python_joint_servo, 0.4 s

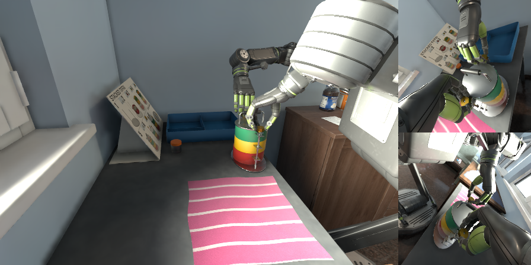R joints 113 58 -110 100 138 -72 -70, 411 -204 172, 0 3 -100, -24 97 3, 18, tips 14 32 123, 22 65 125, 4 67 125, -13 62 121, -28 64 109. L joints 112 13 -95 124 68 -79 94, 363 -61 172, 3 0 -100, -94 35 -3, 16, tips 16 -33 123, 22 -62 125, 4 -67 125, -13 -61 121, -28 -63 109. Torso joints 286. Base. Camera 456 565 420, 17 -90 -41, -98 -18 -1
right.servo_j([1.981, 1.010, -1.921, 1.746, 2.409, -1.261, -1.229])
right.gripper.move(0.018)
right.move_thumb(0.014, 0.032, 0.123)
right.move_index(0.022, 0.065, 0.125)
right.move_middle(0.004, 0.067, 0.125)
right.move_ring(-0.013, 0.062, 0.121)
right.move_little(-0.028, 0.064, 0.109)
left.servo_j([1.947, 0.235, -1.663, 2.156, 1.193, -1.383, 1.649])
left.gripper.move(0.016)
left.move_thumb(0.016, -0.033, 0.123)
left.move_index(0.022, -0.062, 0.125)
left.move_middle(0.004, -0.067, 0.125)
left.move_ring(-0.013, -0.061, 0.121)
left.move_little(-0.028, -0.063, 0.109)
torso.move(0.286)
base.move(0.000, 0.000, 0.000)

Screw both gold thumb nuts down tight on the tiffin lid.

right.servo_j([2.025, 1.069, -1.961, 1.839, 2.337, -1.118, -1.012])
right.gripper.move(0.003)
right.move_thumb(0.022, 0.061, 0.110)
right.move_index(0.020, 0.047, 0.118)
right.move_middle(0.004, 0.057, 0.122)
right.move_ring(-0.013, 0.063, 0.122)
right.move_little(-0.027, 0.065, 0.109)
left.servo_j([1.910, 0.314, -1.658, 2.171, 1.181, -1.254, 1.433])
left.gripper.move(0.001)
left.move_thumb(0.015, -0.059, 0.112)
left.move_index(0.020, -0.047, 0.118)
left.move_middle(0.005, -0.053, 0.121)
base.move(0.000, 0.000, 0.001)
